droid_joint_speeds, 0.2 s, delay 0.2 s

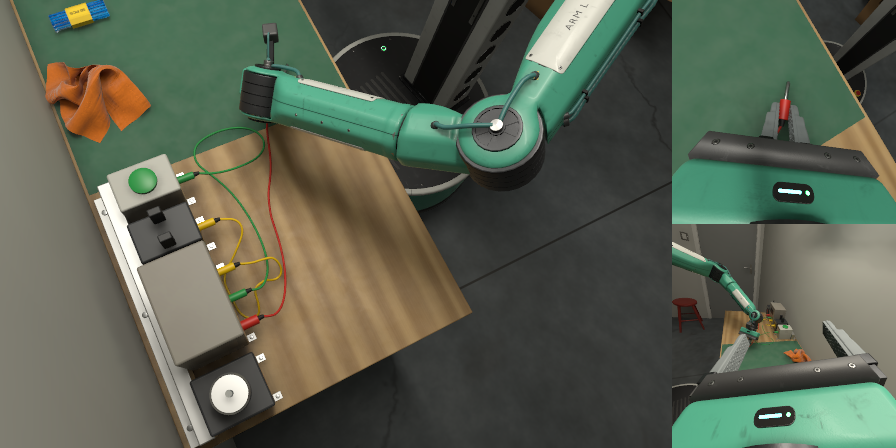R joints -15 45 50 121 -53 74 -68, 410 -430 1218, 55 83 -8, 79 -48 38, 110. L joints 71 19 -106 82 -64 60 -92, 479 -24 816, -47 -39 -79, -64 77 0, 15. Torso joints 705. Base. Camera 831 419 1706, -27 -17 -95, -77 63 11

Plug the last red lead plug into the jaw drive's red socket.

[0.00, 0.00, 0.00, 0.00, 0.00, 0.00, 0.00, 0.00, 0.20, 0.46, 0.07, 0.40, 0.01, -0.23, 0.56, 1.00, 0.000, 0.000, 0.000, 0.00]
